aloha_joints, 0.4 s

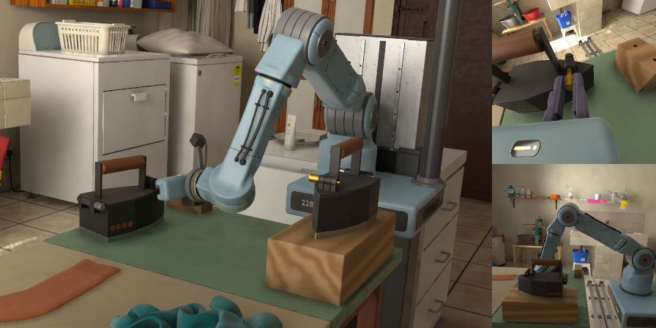R joints -3 57 -13 106 -99 87 -46, 504 -244 100, -24 -96 -17, -97 24 0, 13. Torso joints 520. Base. Camera 1660 542 467, -87 -45 -22, -47 88 6
[-0.048, 0.987, -0.232, 1.854, -1.736, 1.521, -0.804, 0.18, 0.520, 0.000, 0.000, 0.000]

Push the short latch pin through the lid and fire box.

[-0.024, 0.985, -0.243, 1.863, -1.751, 1.494, -0.788, 0.00, 0.520, 0.000, 0.000, 0.000]
